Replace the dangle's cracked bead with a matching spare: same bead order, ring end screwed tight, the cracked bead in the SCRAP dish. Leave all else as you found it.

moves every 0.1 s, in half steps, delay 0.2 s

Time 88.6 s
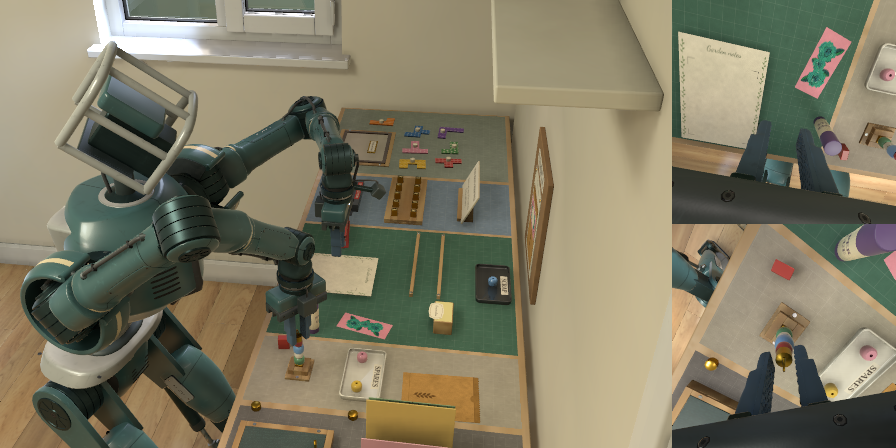C533 R478755540500600500571500571021e442658489 L497737591500600500483500401027e481694663

R500500500500384500500
R500500502500384500500e513530477
R500500502500382500500
R500500500500382500500
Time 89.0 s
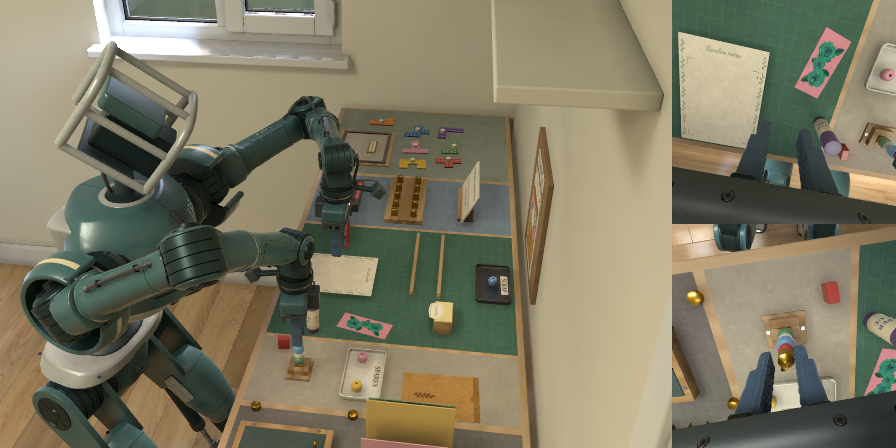C533 R478755540501600500495500600021e446665482 L497737591500600500483500401027e481694663

R500502500500384500500
R500502500502384502500e508530483
R500500502502384502500
R500500502500384500500
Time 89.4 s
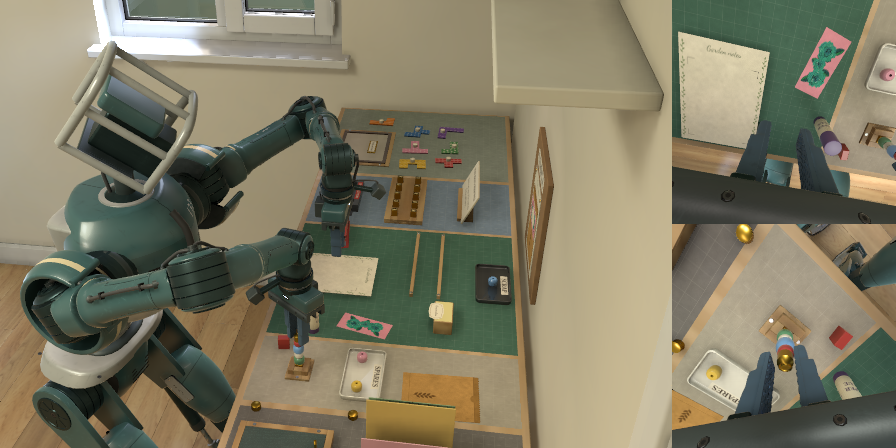C533 R478755540501600500423500564021e448672477 L497737591500600500483500401027e481694663

R500500500500386500500
R500500500500398500500
R500500500502420500500
R500500500500454500500e500504496
